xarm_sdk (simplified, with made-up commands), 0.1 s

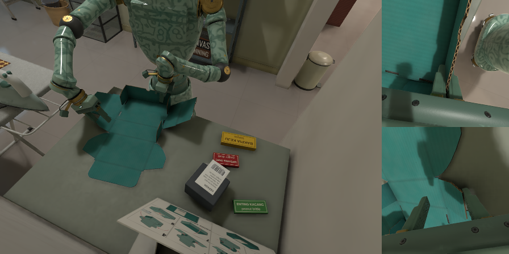R 657 -111 820, 1 50 -87, 0 -87 -50, 62. L 463 98 824, 5 -14 -99, -100 0 -5, 2. Base. Camera 1139 346 1532, -61 -8 -79, -22 97 6
right.set_servo_cartesian([657.4, -110.9, 820.1, -150.3, -0.5, -0.5])
right.set_gripper_position(476)
left.set_servo_cartesian([462.5, 98.1, 824.0, -177.3, -7.8, -90.5])
left.set_gripper_position(17)
base.move(0.0, 0.0, 0.0)

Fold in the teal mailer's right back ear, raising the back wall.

right.set_servo_cartesian([656.0, -94.3, 835.5, -150.6, -0.8, -0.4])
right.set_gripper_position(473)
left.set_servo_cartesian([465.8, 95.9, 812.4, -181.7, -8.1, -89.9])
left.set_gripper_position(0)
